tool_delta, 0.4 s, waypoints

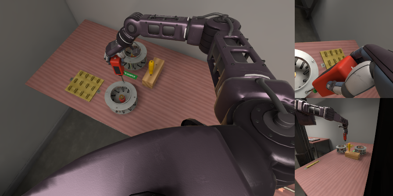R -138 504 387, -2 100 2, -99 -1 -13, 34, tips 23 17 104, 16 65 106, 2 62 105, -11 58 102, -23 59 92. Base. Head -20 67. Camera 788, 0 92 39, 100 0 0

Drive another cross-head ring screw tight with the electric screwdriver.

R500498496500500500486t493533488i501477494m501491498r501498500l500500500 B500500500
